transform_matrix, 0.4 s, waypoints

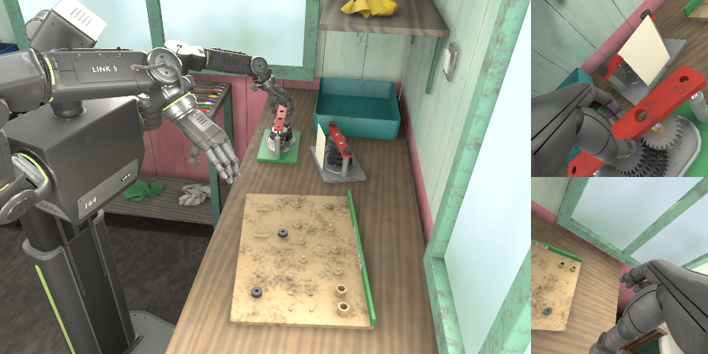R 425 8 416, 0 0 -100, 100 0 0, 81, tips 13 -10 103, 18 89 104, 3 90 105, -11 90 102, -24 88 86. L 218 754 142, 0 0 -100, -94 -33 0, 26, tips 12 -20 104, 20 -59 105, 4 -59 105, -8 -36 47, -18 -35 43. Base. Camera 836 -567 883, -38 73 -57, 89 46 0
right matrix: 0.000 1.000 -0.003 0.425 1.000 0.000 -0.002 0.008 -0.002 -0.003 -1.000 0.416; gripper: 0.081; thumb: 0.013 -0.010 0.103; index: 0.018 0.089 0.104; middle: 0.003 0.090 0.105; ring: -0.011 0.090 0.102; little: -0.024 0.088 0.086
left matrix: 0.333 -0.943 -0.001 0.218 -0.943 -0.333 0.003 0.754 -0.003 0.000 -1.000 0.142; gripper: 0.026; thumb: 0.012 -0.020 0.104; index: 0.020 -0.059 0.105; middle: 0.004 -0.059 0.105; ring: -0.008 -0.036 0.047; little: -0.018 -0.035 0.043
base: 0.000 0.000 0.000

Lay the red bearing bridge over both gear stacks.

right matrix: 0.000 1.000 -0.002 0.424 1.000 0.000 -0.002 0.008 -0.002 -0.002 -1.000 0.416
left matrix: 0.325 -0.946 -0.001 0.217 -0.946 -0.325 0.002 0.753 -0.002 0.000 -1.000 0.137; gripper: 0.011; thumb: 0.014 -0.047 0.094; index: 0.018 -0.044 0.101; middle: 0.004 -0.045 0.100; ring: -0.008 -0.035 0.047
